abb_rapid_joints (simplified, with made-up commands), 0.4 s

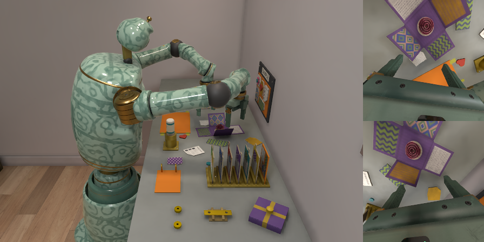R joints 118 22 -105 80 -106 98 -94, 595 -113 85, -1 1 -100, 87 49 0, 100. L joints 118 18 -101 99 130 -92 47, 496 20 88, -1 -7 -100, -86 -51 4, 100. Torso joints 194. Base. Camera 72 -1186 713, 21 86 -47, 97 -24 -1
T_ROB_R: MoveAbsJ [117.8,22.1,-105.3,79.6,-106.0,98.1,-94.0], v10, fine, tool0;
T_ROB_R: g_MoveTo 99.8;
T_ROB_L: MoveAbsJ [118.5,17.6,-101.3,98.8,130.0,-92.2,46.9], v10, fine, tool0;
T_ROB_L: g_MoveTo 100.3;
Set_torso [194.0];
Set_base [0.0,0.0,0.0];

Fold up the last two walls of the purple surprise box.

T_ROB_R: MoveAbsJ [116.8,11.7,-107.8,61.4,-102.3,98.6,-133.9], v200, fine, tool0;
T_ROB_L: MoveAbsJ [127.6,10.7,-109.2,103.9,132.7,-82.5,82.4], v150, fine, tool0;
Set_base [0.2,0.2,0.0];
